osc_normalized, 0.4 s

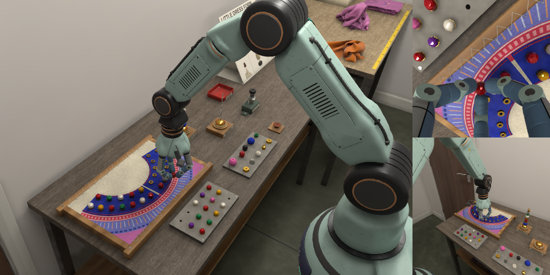R 448 -157 878, -1 1 -100, 100 -3 -1, 12, tips 0 -15 145, 12 7 145, -12 7 145. Base. Camera 244 612 1646, 11 -77 -62, -98 -18 5

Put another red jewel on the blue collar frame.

[0.170, -0.215, -0.042, -0.003, 0.009, -0.042, 1.00, 0.000, 0.000, 0.000, 0.007, 0.004, 0.002, 0.000, 0.000, 0.000, 0.000, 0.000, 0.000]
